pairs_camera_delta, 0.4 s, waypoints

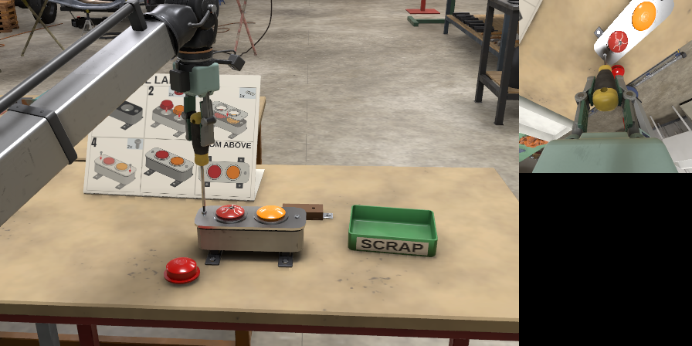R -111 -71 1086, 2 92 39, 69 27 -67, 31. Camera 604, -2 -92 -39

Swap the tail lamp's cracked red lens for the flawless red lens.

position x=+17 y=-20 z=-9 rotation rx=+0.6 ry=+29.7 rz=+12.7 grip=-9
